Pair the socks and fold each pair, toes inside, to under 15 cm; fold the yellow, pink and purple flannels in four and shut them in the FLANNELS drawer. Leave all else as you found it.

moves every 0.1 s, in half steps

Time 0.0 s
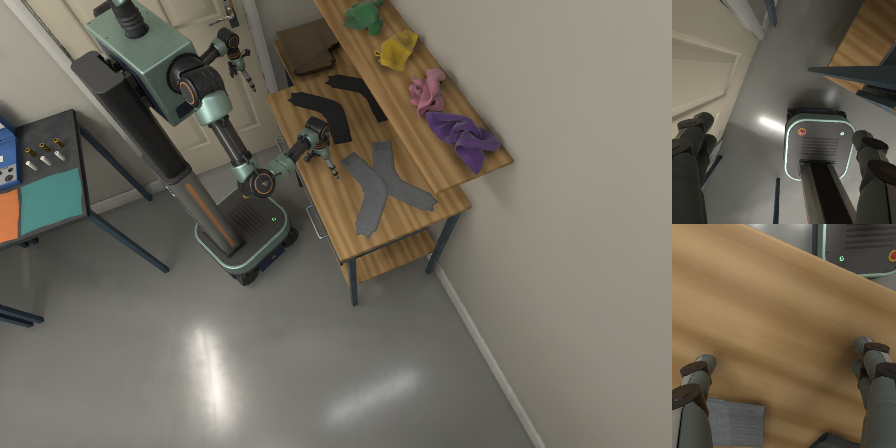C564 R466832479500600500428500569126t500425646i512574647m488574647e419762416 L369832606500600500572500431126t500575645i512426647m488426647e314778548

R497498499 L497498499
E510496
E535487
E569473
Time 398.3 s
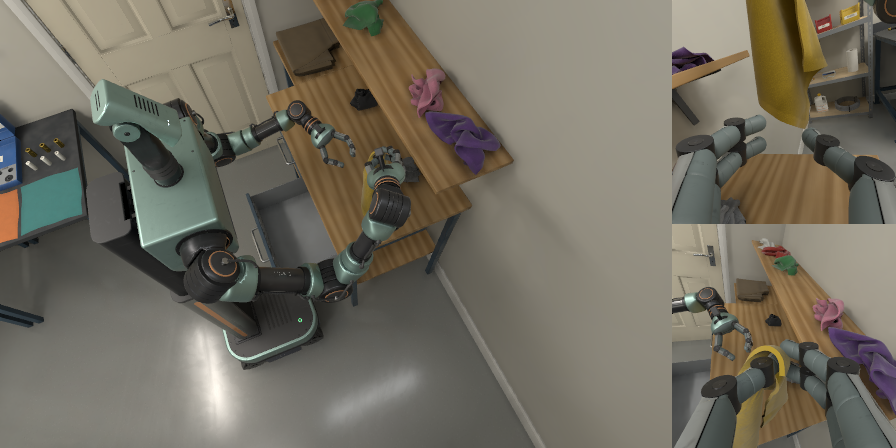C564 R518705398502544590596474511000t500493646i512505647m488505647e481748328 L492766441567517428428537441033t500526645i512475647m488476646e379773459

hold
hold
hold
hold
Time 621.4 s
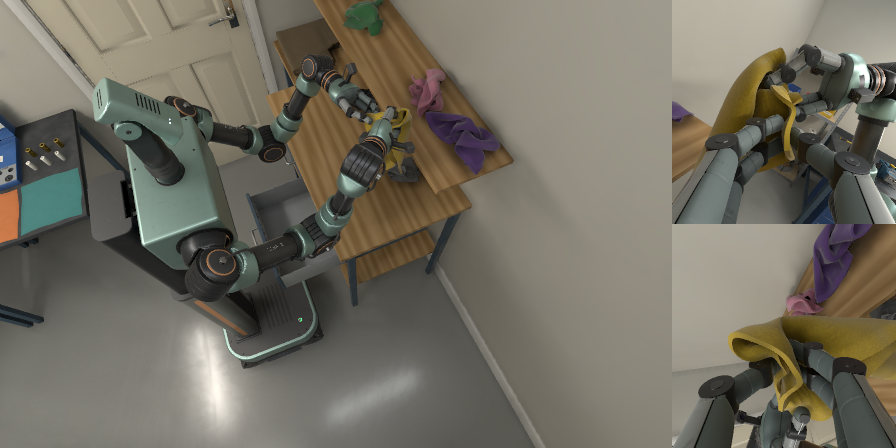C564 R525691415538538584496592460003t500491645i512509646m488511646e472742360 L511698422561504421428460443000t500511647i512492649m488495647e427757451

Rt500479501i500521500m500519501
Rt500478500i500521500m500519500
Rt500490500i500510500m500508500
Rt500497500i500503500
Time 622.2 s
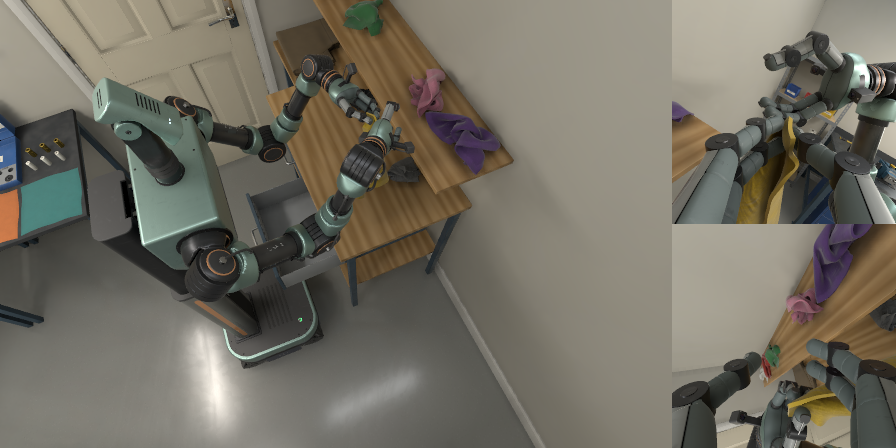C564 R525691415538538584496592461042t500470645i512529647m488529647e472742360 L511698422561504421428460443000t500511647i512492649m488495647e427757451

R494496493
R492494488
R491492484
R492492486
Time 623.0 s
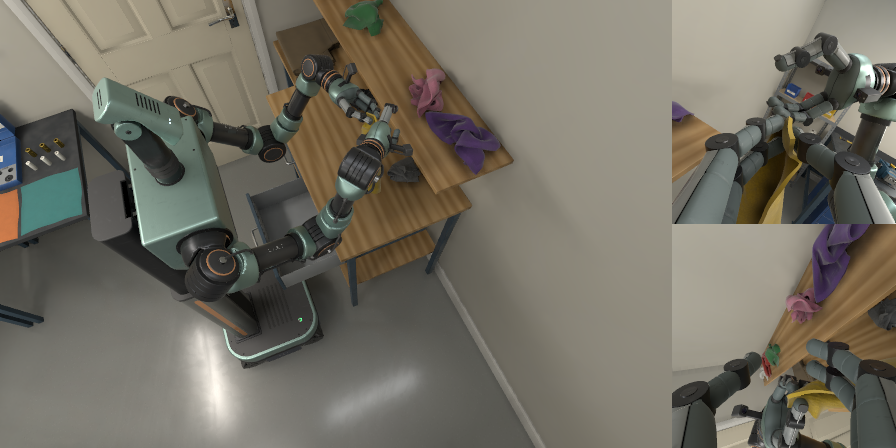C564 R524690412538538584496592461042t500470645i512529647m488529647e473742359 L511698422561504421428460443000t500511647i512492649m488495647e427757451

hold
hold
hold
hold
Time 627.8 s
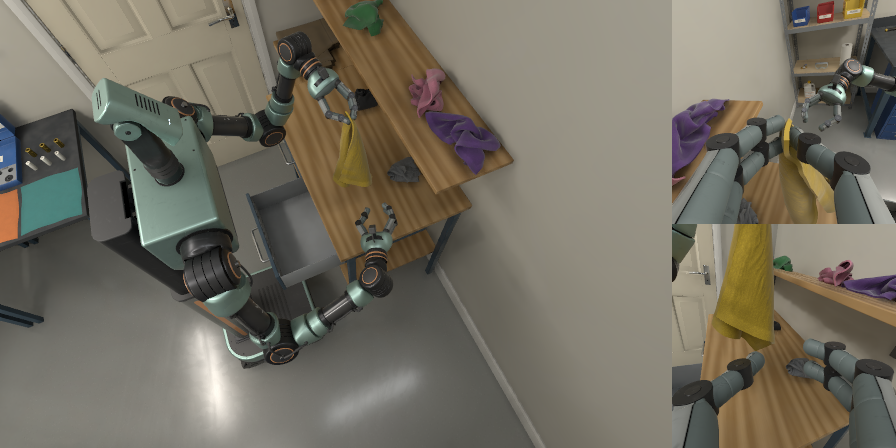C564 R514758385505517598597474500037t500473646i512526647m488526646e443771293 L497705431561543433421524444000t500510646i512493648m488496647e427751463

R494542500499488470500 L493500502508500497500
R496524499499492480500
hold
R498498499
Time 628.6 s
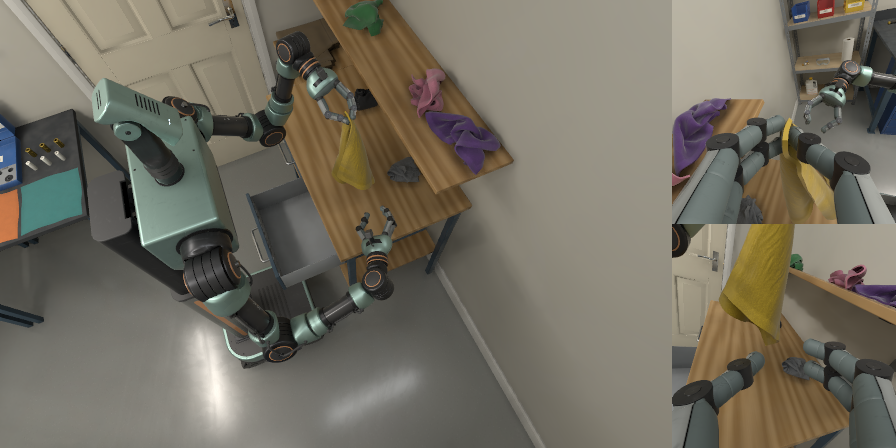C564 R514762385502517599593463504037t500473646i512526647m488526646e442772295 L496705431561544434421526444000t500510646i512493648m488496647e427751463

hold
hold
hold
hold
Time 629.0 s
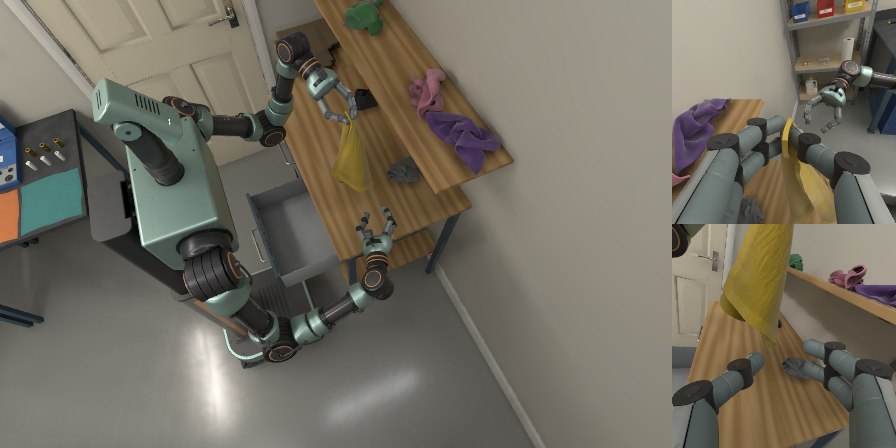C564 R514762385502517599593463504037t500473646i512526647m488526646e442772295 L496705431561544434421526444000t500510646i512493648m488496647e427751463

hold
hold
hold
hold
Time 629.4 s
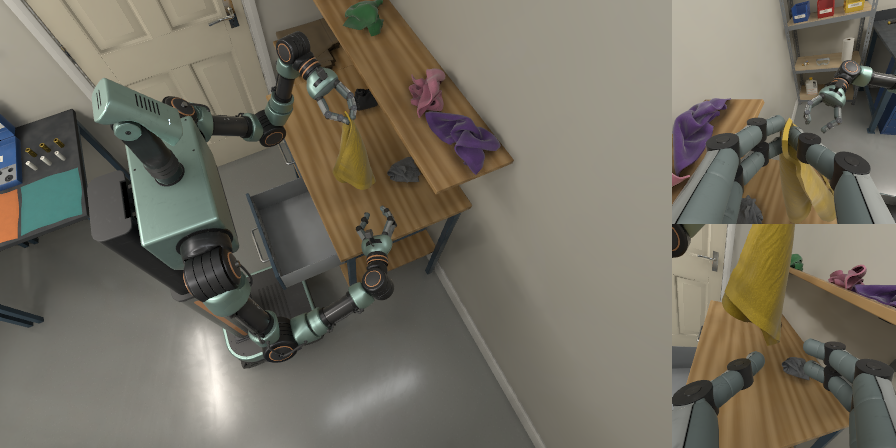C564 R514762385502517599593463504037t500473646i512526647m488526646e442772295 L496705431561544434421526444000t500510646i512493648m488496647e427751463

hold
hold
hold
hold
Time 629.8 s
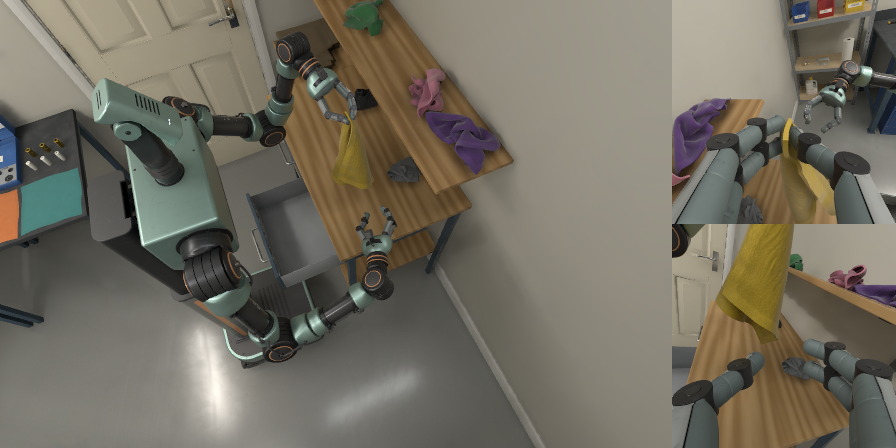C564 R514762385502517599593463504037t500473646i512526647m488526646e442772295 L496705431561544434421526444000t500510646i512493648m488496647e427751463

hold
hold
hold
hold
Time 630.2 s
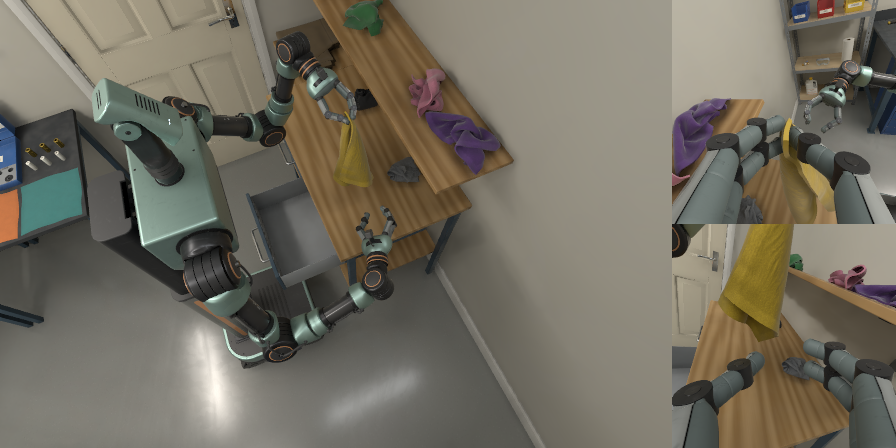C564 R514762385502517599593463504037t500473646i512526647m488526646e442772295 L496705431561544434421526444000t500510646i512493648m488496647e427751463

hold
hold
hold
hold
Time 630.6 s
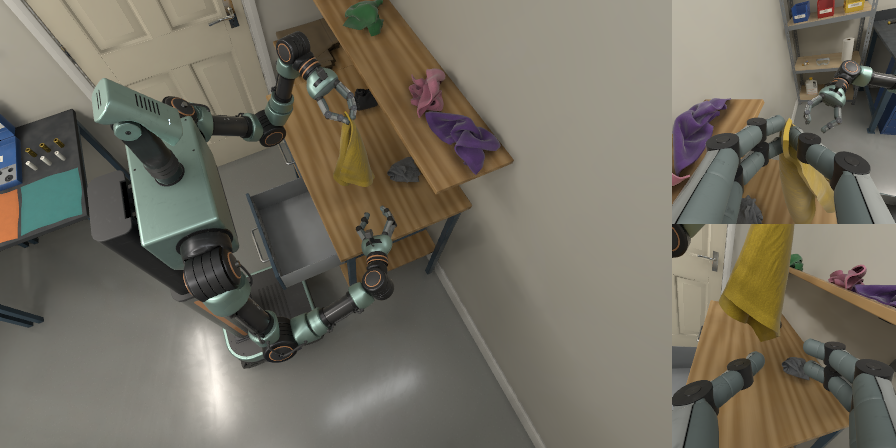C564 R514762385502517599593463504037t500473646i512526647m488526646e442772295 L496705431561544434421526444000t500510646i512493648m488496647e427751463

hold
hold
hold
hold
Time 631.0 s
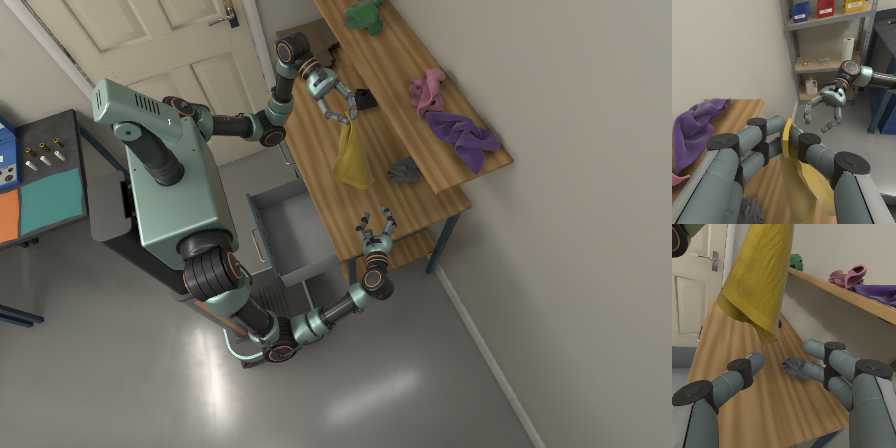C564 R514762385502517599593463504037t500473646i512526647m488526646e442772295 L496705431561544434421526444000t500510646i512493648m488496647e427751463

hold
hold
hold
hold
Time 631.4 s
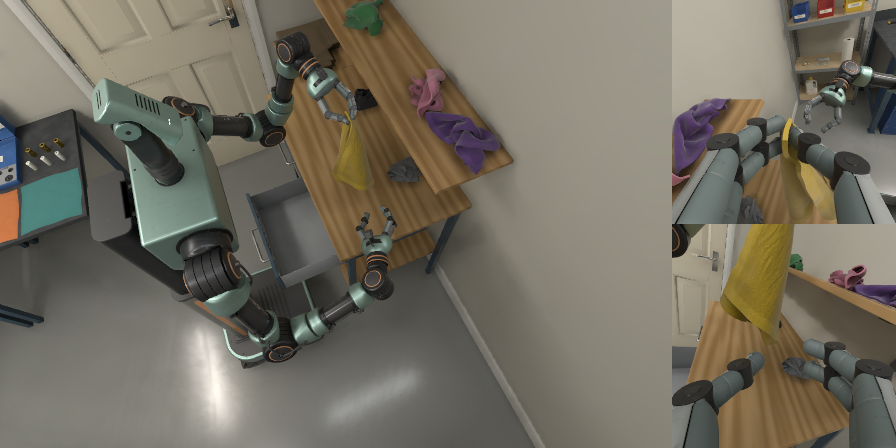C564 R514762385502517599593463504037t500473646i512526647m488526646e442772295 L496705431561544434421526444000t500510646i512493648m488496647e427751463

hold
hold
hold
L498500499493494508500
L501502498485488518500
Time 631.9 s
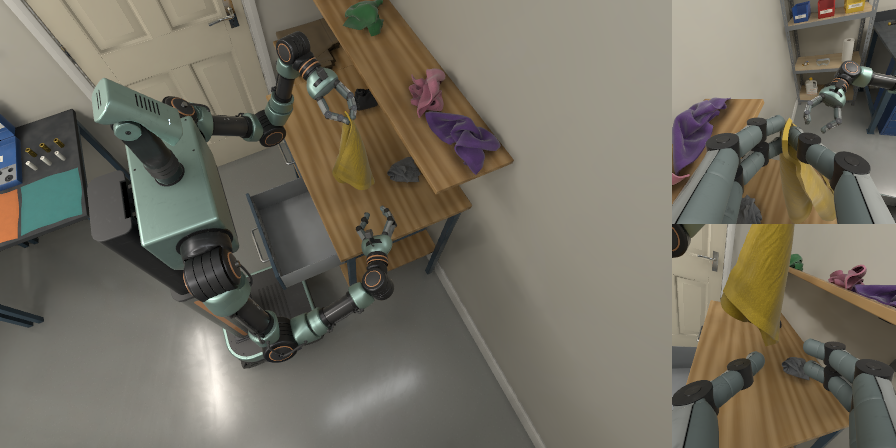C564 R514762385502517599593463504037t500473646i512526647m488526646e442772295 L496705431561544434421523443000t500510646i512493648m488496647e427751463

L503504497481484521500
L503504497483484522500
L503504497483484522500
L503502497481484521500
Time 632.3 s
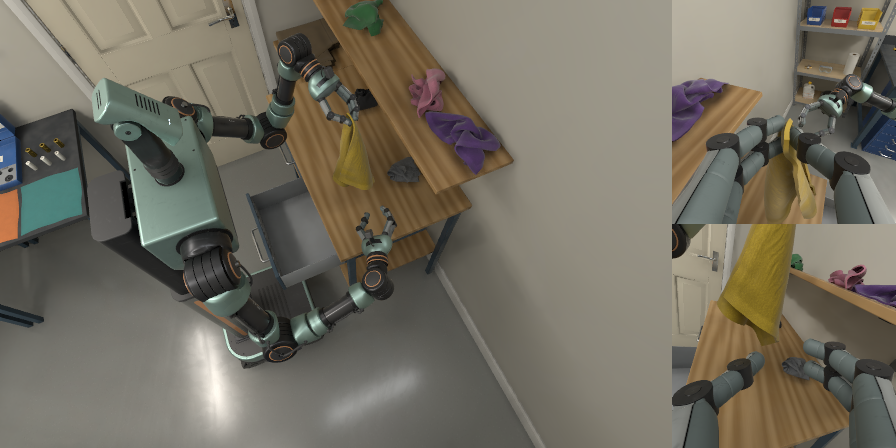C564 R514762385502517599593463504037t500473646i512526647m488526646e442772295 L498706431561545435427503432000t500510646i512493648m488496647e428752461

L503502499481482521500
L501502498481482521500
L501502498481484521500
L503504497483484522500
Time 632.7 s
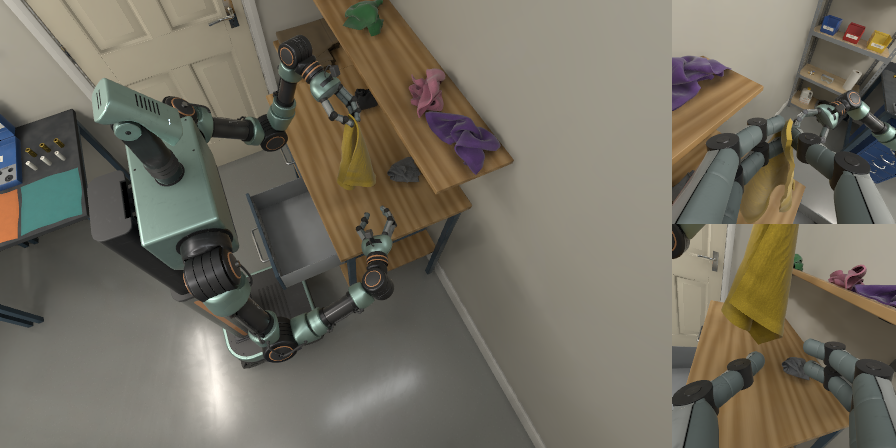C564 R514762385502517599593463504037t500473646i512526647m488526646e442772295 L499707430562546437437483425000t500510646i512493648m488496647e429752459

L503504497481484523500
L503502497481484521500
L503502499481484521500
L503502499481484521500
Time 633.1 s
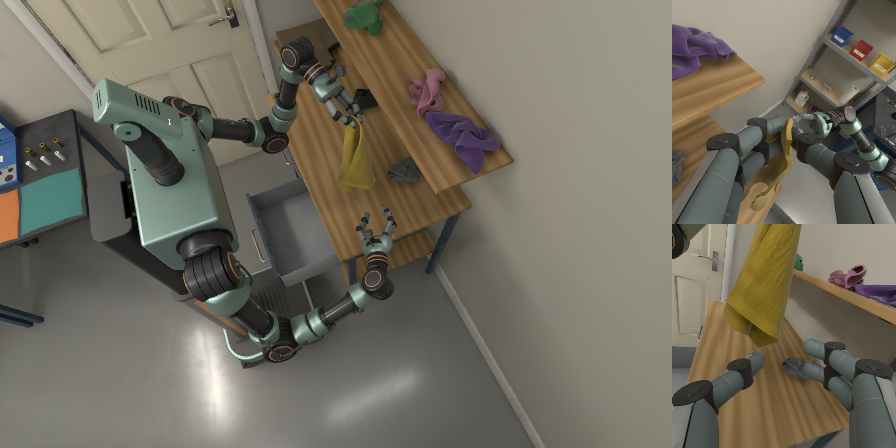C564 R514762385502517599593463504037t500473646i512526647m488526646e442772295 L500709430562548438450463422000t500510646i512493648m488496647e430752457

L503502499483484522500
L503502499483484522500
L503502497481484521500
L503504497481484521500
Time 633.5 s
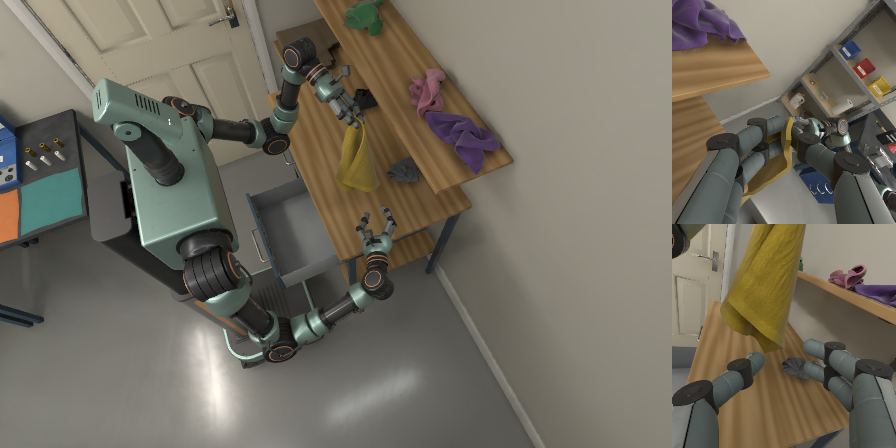C564 R514762385502517599593463504037t500473646i512526647m488526646e442772295 L501709429562549439467446423000t500510646i512493648m488496647e432752455

L503504499481484521500
L503502499483484522500
L503502499483484522500
L503502497481484521500
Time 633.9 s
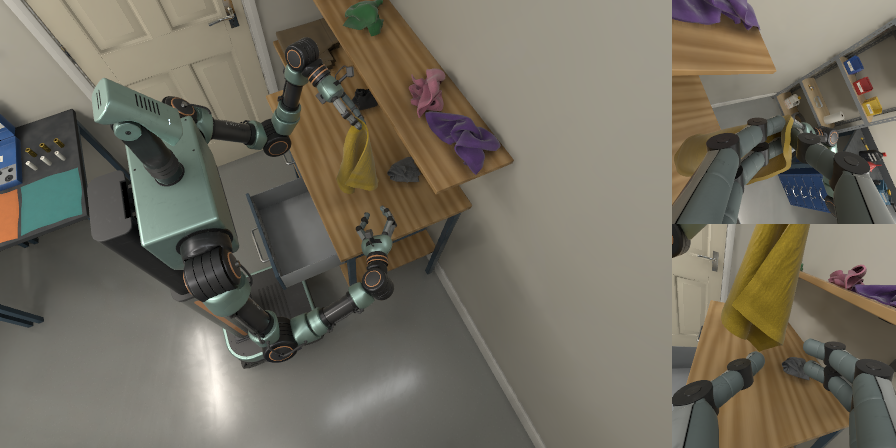C564 R514762385502517599593463504037t500473646i512526647m488526646e442772295 L502711429561551439485432428000t500510646i512493648m488496647e433751453

L503504497481484521500
L503504499481484521500
L503502499481484521500
L503502499483484522500
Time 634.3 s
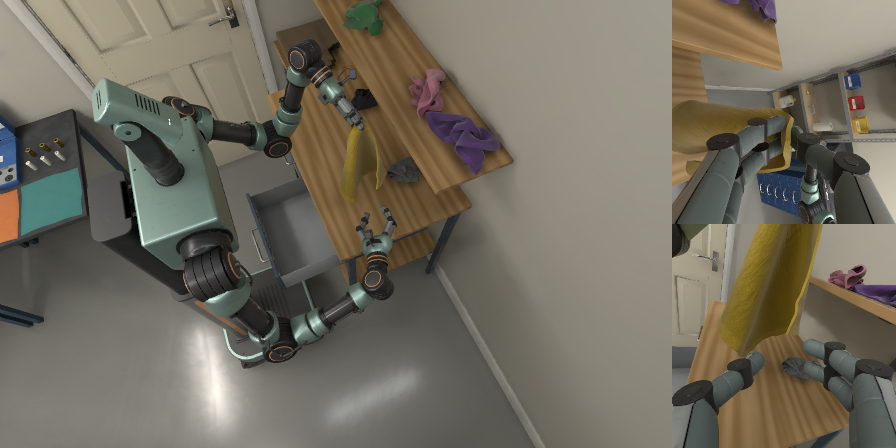C564 R514762385502517599593463504037t500473646i512526647m488526646e442772295 L504712429560552439505422437000t500510646i512493648m488496647e434751452

L500500500491490514500
hold
L496498499
hold
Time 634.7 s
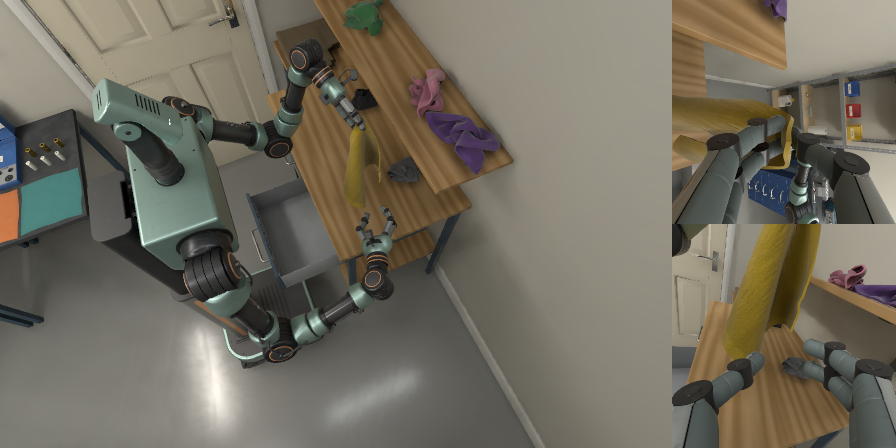C564 R514762385502517599593463504037t500473646i512526647m488526646e442772295 L504712429559554440512420441000t500510646i512493648m488496647e434751451

hold
hold
hold
hold
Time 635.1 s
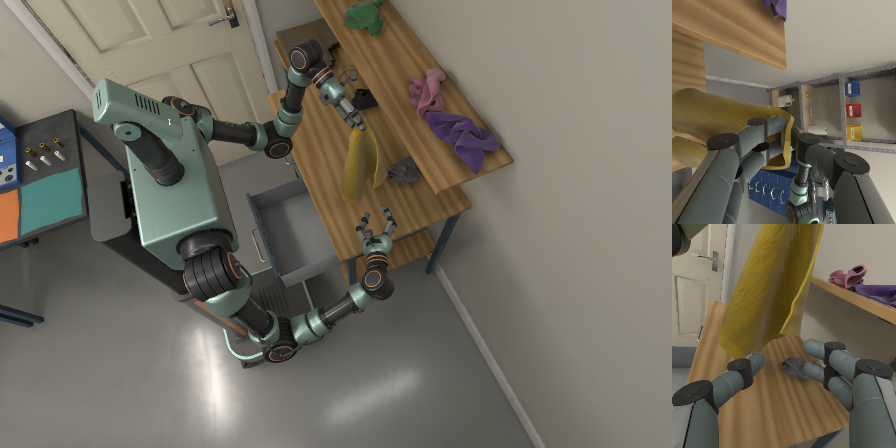C564 R514762385502517599593463504037t500473646i512526647m488526646e442772295 L504712429559554440512420441000t500510646i512493648m488496647e434751451

hold
hold
hold
hold
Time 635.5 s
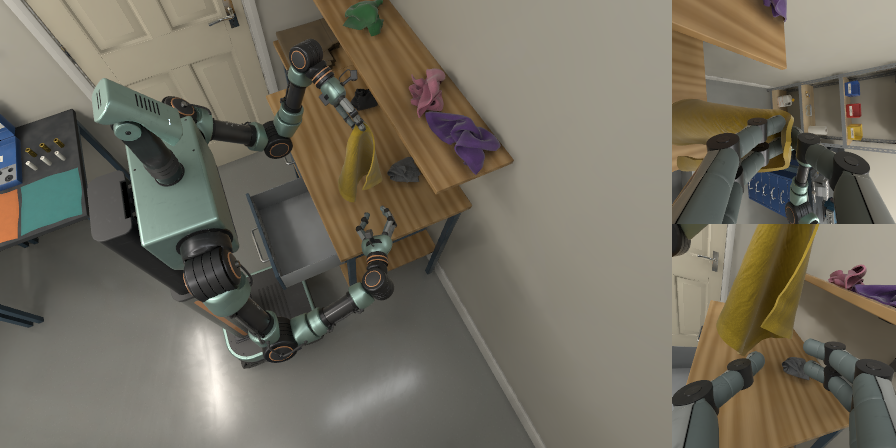C564 R514762385502517599593463504037t500473646i512526647m488526646e442772295 L504712429559553440512420441000t500510646i512493648m488496647e434751451

hold
hold
hold
hold
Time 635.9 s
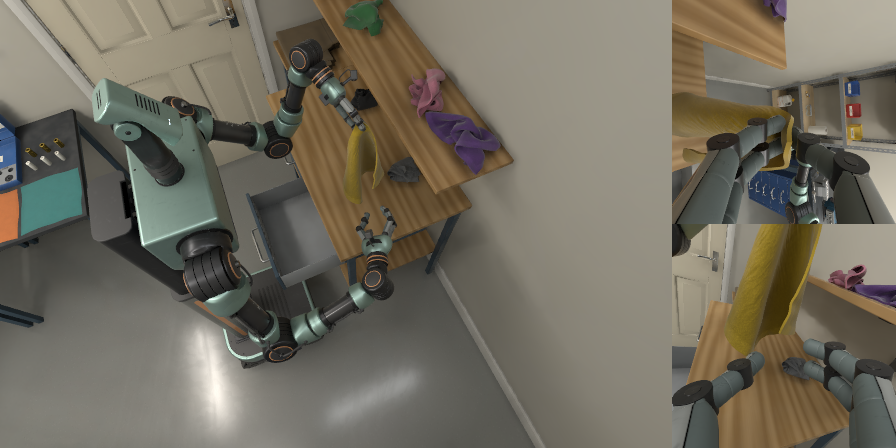C564 R514762385502517599593463504037t500473646i512526647m488526646e442772295 L504712429559553440512420441000t500510646i512493648m488496647e434751451

hold
hold
hold
hold
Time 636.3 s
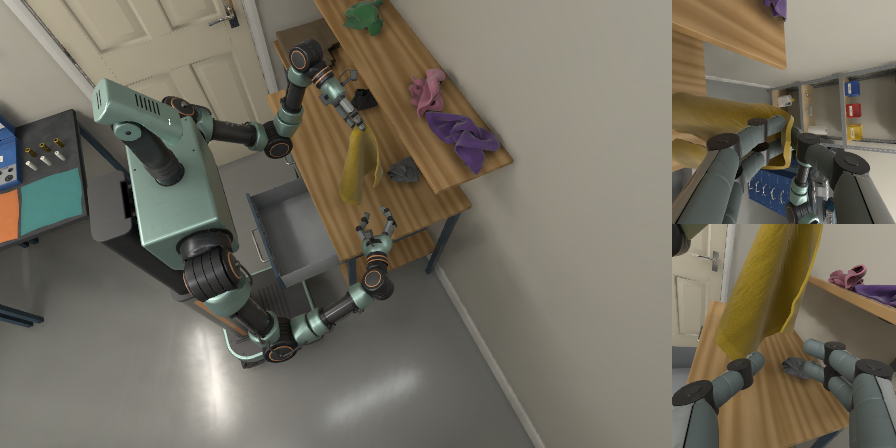C564 R514762385502517599593463504037t500473646i512526647m488526646e442772295 L504712429559553440512420441000t500510646i512493648m488496647e434751451

hold
hold
hold
hold
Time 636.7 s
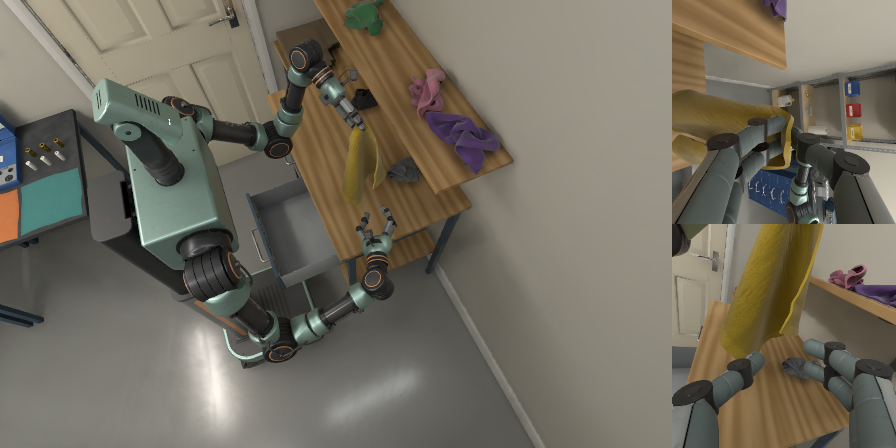C564 R514762385502517599593463504037t500473646i512526647m488526646e442772295 L504712429559553440512420441000t500510646i512493648m488496647e434751451

hold
hold
hold
hold
